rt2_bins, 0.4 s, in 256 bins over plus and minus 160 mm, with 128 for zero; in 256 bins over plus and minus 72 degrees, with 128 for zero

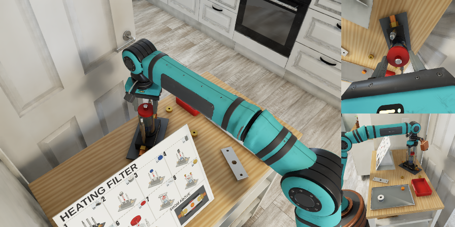R 777 292 178, 0 0 -100, 61 79 0, 57. Camera 154 507 893, 59 -30 -75, -45 -89 0

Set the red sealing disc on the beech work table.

0 117 117 169 128 128 124 154
